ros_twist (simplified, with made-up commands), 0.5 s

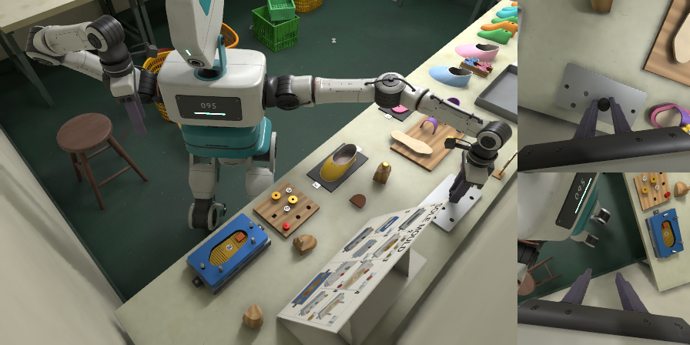R 300 -150 309, 0 0 -100, 94 35 0, 57. L 271 781 38, 0 0 -100, -98 21 0, 27. Base. Camera 971 274 954, -62 -10 -77, -11 99 -4

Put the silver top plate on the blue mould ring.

right_twist: {linear: {x: 0.000, y: 0.000, z: 0.000}, angular: {x: 0.00, y: 0.00, z: 0.00}}
right_gripper: {position: 0.057}
left_twist: {linear: {x: -0.002, y: -0.006, z: 0.100}, angular: {x: -0.01, y: 0.00, z: 0.00}}
left_gripper: {position: 0.000}
cmd_vel: {linear: {x: 0.000, y: 0.000}, angular: {z: 0.000}}
